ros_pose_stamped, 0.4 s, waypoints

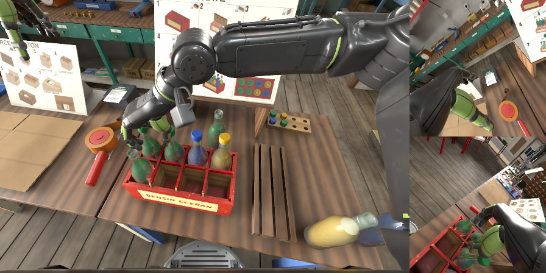R 339 127 272, 0 2 -100, -7 100 2, 42, tips 15 18 124, 24 75 125, 7 76 126, -10 40 66, -21 40 59. L 522 388 416, 0 -1 -100, -100 -1 0, 96, tips 15 12 123, 21 -106 124, 4 -106 125, -13 -107 122, -28 -104 102. Base. Head 0 52. Camera 99 4 600, 62 0 -79, 0 -100 0
right_pose: {position: {x: 0.3385, y: 0.1269, z: 0.2722}, orientation: {x: -0.037, y: 0.999, z: 0.010, w: 0.000}}
right_gripper: {position: 0.0422}
right_thumb: {thumb_x: 0.0151, thumb_y: 0.0184, thumb_z: 0.1240}
right_index: {index_x: 0.0240, index_y: 0.0754, index_z: 0.1253}
right_middle: {middle_x: 0.0067, middle_y: 0.0757, middle_z: 0.1255}
right_ring: {ring_x: -0.0097, ring_y: 0.0402, ring_z: 0.0658}
right_little: {little_x: -0.0210, little_y: 0.0396, little_z: 0.0590}
left_pose: {position: {x: 0.5219, y: 0.3885, z: 0.4160}, orientation: {x: 0.709, y: -0.705, z: 0.000, w: 0.003}}
left_gripper: {position: 0.0960}
left_thumb: {thumb_x: 0.0151, thumb_y: 0.0120, thumb_z: 0.1231}
left_index: {index_x: 0.0211, index_y: -0.1056, index_z: 0.1242}
left_middle: {middle_x: 0.0040, middle_y: -0.1062, middle_z: 0.1253}
left_ring: {ring_x: -0.0125, ring_y: -0.1069, ring_z: 0.1215}
left_little: {little_x: -0.0281, little_y: -0.1044, little_z: 0.1022}
base: {forward: 0.0000, left: 0.0000, turn_left: 0.000}
head: {pan: 0.001, tilt: 0.901}

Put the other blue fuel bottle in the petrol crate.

right_pose: {position: {x: 0.3359, y: 0.0276, z: 0.2757}, orientation: {x: 0.022, y: 1.000, z: 0.008, w: -0.003}}
right_thumb: {thumb_x: 0.0152, thumb_y: 0.0182, thumb_z: 0.1240}
right_index: {index_x: 0.0240, index_y: 0.0755, index_z: 0.1252}
right_middle: {middle_x: 0.0067, middle_y: 0.0758, middle_z: 0.1255}
right_ring: {ring_x: -0.0098, ring_y: 0.0401, ring_z: 0.0658}
right_little: {little_x: -0.0216, little_y: 0.0395, little_z: 0.0584}
left_pose: {position: {x: 0.5219, y: 0.3877, z: 0.4161}, orientation: {x: 0.709, y: -0.705, z: 0.000, w: 0.003}}
head: {pan: -0.001, tilt: 0.899}
